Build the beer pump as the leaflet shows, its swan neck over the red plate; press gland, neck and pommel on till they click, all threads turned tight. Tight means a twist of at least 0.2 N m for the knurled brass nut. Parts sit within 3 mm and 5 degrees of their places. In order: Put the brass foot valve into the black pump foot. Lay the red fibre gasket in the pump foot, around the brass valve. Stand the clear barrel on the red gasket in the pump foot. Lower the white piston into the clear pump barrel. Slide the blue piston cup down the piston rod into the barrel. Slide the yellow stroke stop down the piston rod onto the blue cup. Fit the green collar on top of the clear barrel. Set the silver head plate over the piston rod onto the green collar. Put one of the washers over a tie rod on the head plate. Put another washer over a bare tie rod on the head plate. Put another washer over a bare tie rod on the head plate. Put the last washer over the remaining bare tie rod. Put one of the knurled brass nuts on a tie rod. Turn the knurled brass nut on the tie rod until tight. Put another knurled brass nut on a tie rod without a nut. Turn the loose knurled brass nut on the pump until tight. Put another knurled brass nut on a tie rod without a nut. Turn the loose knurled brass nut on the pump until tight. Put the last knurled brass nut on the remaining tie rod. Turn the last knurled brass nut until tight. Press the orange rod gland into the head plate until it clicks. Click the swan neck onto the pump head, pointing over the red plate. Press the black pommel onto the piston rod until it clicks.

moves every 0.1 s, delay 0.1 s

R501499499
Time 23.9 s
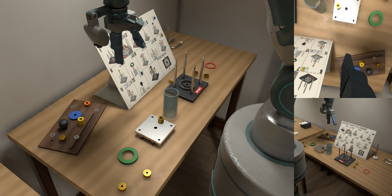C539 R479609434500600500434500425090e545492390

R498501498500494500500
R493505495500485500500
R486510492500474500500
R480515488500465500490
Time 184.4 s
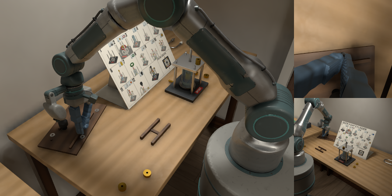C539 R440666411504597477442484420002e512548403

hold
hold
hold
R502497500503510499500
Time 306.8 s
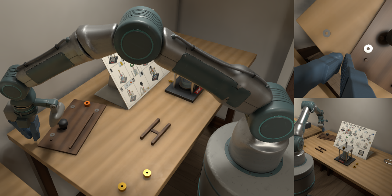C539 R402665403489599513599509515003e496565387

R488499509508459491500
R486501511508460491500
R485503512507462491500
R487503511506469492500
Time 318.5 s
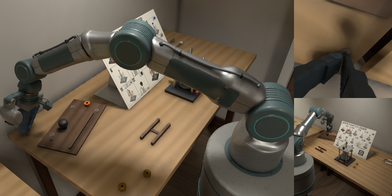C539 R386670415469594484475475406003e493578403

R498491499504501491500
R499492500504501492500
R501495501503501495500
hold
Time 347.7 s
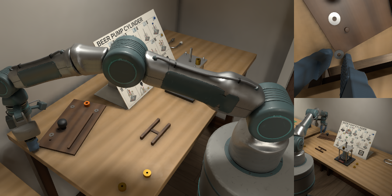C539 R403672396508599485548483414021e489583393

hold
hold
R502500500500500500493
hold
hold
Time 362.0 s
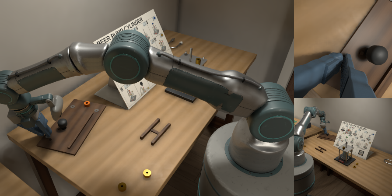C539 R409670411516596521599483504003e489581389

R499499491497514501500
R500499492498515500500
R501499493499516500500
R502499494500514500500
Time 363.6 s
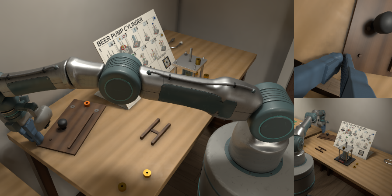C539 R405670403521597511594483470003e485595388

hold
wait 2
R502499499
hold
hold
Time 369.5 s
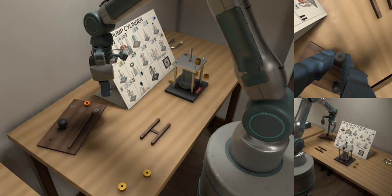C539 R468640435499599485503485401016e542527405

R546483527500509499500
R546484527500509499500
R546484527500509499500
R546484527500509500500
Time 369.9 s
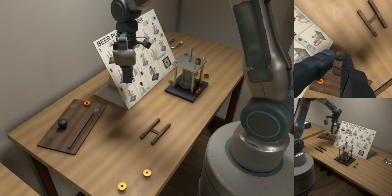C539 R487634447497599484490484402016e554522405

R546484527500510500500
R545484527500510499500
R545484527500509499500
R545484527500509499500
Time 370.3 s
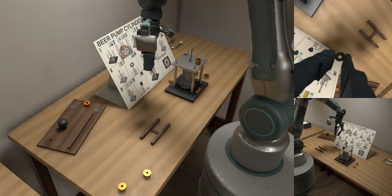C539 R506628458494599484476483404016e565519404

R546484526500509499500
R546484527500509499500
R545484527500509499500
R545485527499509499500
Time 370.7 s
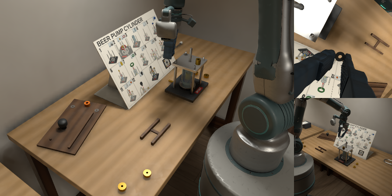C539 R525622470492598484464483408016e572518404

R546488527499509499500
R546491528499510499500
R543496526500509499500
R538503523500508499500
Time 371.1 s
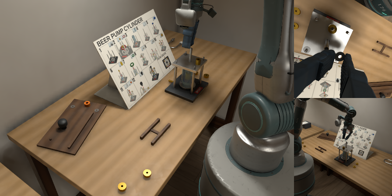C539 R544617481490598484451481415016e577518408

R528516517500506499500
R518527511
R509530505500501500500
R505525501
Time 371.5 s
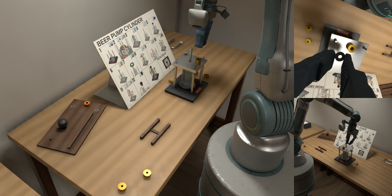C539 R555626488489598484446481418016e578521416

R502514500501501499500
R500504499
hold
hold
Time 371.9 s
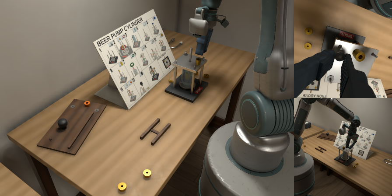C539 R555631488489598484445481419016e578521417

hold
hold
R499499498
R499499497
hold
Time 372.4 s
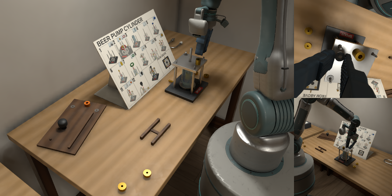C539 R555631488490598484445481419016e577521417

hold
hold
R500499499500500501500
R501501498500500502500
R502502497501500503500
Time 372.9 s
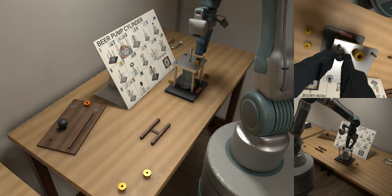C539 R555632488488598484445480419016e578521417

R502503497501500504500
R503502497501501504500
R503503497500501503500
R502502497501500503500
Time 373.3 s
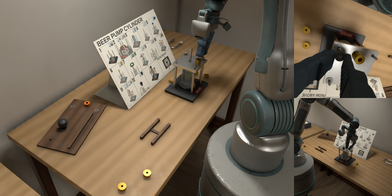C539 R556633487483597485445478419016e579521417

R501503497501500503500
R502503497501500503500
R501503498
R500503499
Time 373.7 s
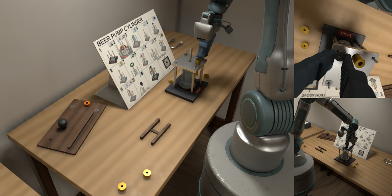C539 R557635487479597486446477419016e580521417

R500504499
R500499499
hold
hold
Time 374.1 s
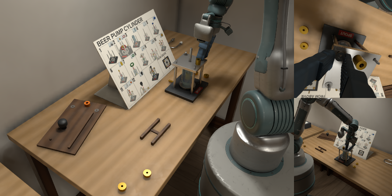C539 R557636487479597486446477419016e580521417

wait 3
R500497499
R500495499
hold
hold
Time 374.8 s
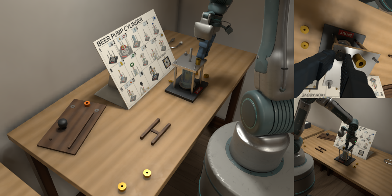C539 R557634487479597486446477419016e580521416

R500499498
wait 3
R500499498499500499500
R500499499499500497500
R500499499499500496500
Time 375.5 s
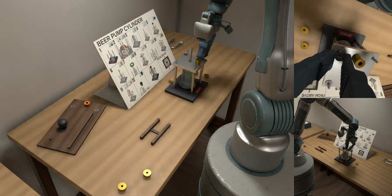C539 R557635487481597485446477419016e580521417

R500499498498500495500
R500500498
R499502499499499498500
R500503499
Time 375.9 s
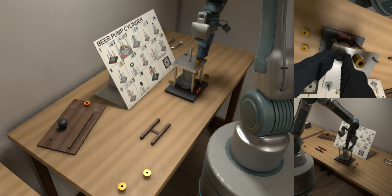C539 R556635487486598483445478419016e578522418

R500504498
R500498499
hold
R500496499
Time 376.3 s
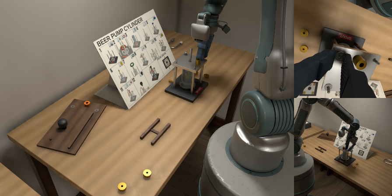C539 R556635487487598483445478419013e578522419

hold
hold
hold
R499487498501500500500
R498474497501499500500
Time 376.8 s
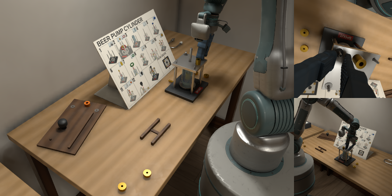C539 R556634487486598483445478419013e578521418

R493461493502496500500
R486458489503492501500
R476467484505487501500
R467481479507482501500
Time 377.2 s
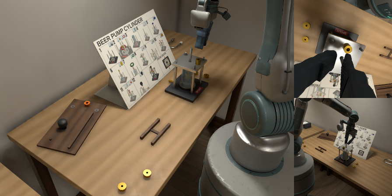C539 R551619483487598487455482413013e578518407

R458493475508478500500
R454499473509476500500
R452503473509474500500
R452504474509474499497
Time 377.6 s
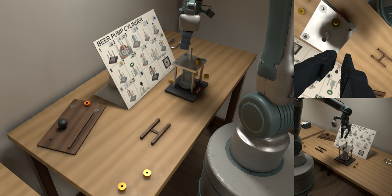C539 R532618473491600496487495401013e576516397

R451504476509474498500
R450503477508474498500
R450504478508474498500
R449504480508474497500
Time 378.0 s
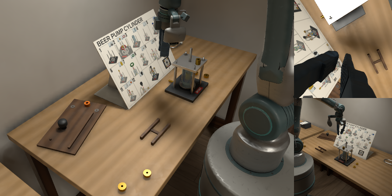C539 R511620463495600506525507403010e571516395

R449504481508474496500
R448504482507474496500
R448504483507474495503
R448503485507474494497
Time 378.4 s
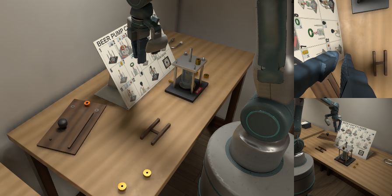C539 R489622456499599516560513421011e561518396

R447503486507474493500
R448505487506474493500
R450511489506476493500
R452518491506477493500
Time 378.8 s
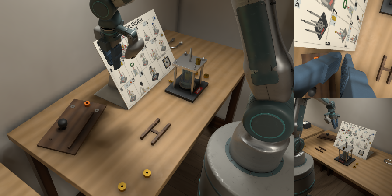C539 R467625450502597525585511449005e545524398

R456527493505479493500
R460534494504481494500
R463538495504483494504
R463538496504483493504
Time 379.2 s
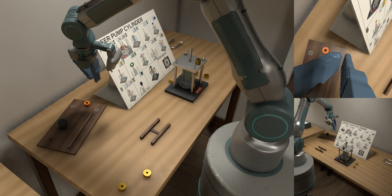C539 R449638447505594533597504476005e527534399

R463538497504483493504
R463538498504483493500
R464537498504484493500
R466536499503485493500
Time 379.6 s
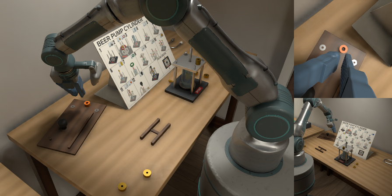C539 R433655446507592539600492500008e509550399

R472529500503487494500
R480521501502490496503
R490509500501495498503
R498502500500499500495
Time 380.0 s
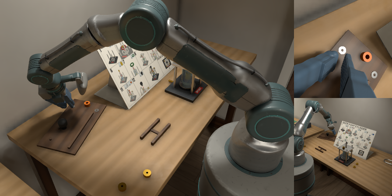C539 R423665445509590543598484514011e500562399

R502498500500500501500
hold
hold
hold
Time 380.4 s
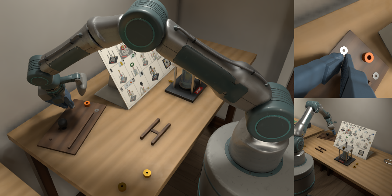C539 R423665445508590543598485514002e500561399

hold
hold
R502498501
R502498502
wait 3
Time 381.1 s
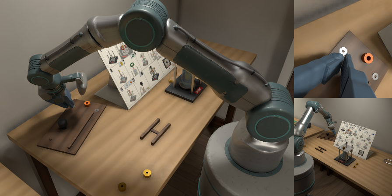C539 R424665446508590543598485514002e501561399

R500501506
R499503513
R499505518
R499506518
R499506513
